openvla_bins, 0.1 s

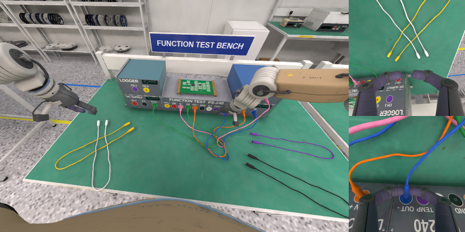R 272 -7 644, 4 26 96, -100 -7 6, 7, tips 0 -13 129, 0 11 130. L -335 -14 458, 6 40 92, -98 -15 13, 19, tips 0 18 130, 0 -17 130. Base. Camera 1385, 0 -64 -77

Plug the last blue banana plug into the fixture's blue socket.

128 126 129 129 128 128 0 128 128 128 128 128 128 128 128 128 128 128 128 38 128 128 128 128 128 128 128 128 128
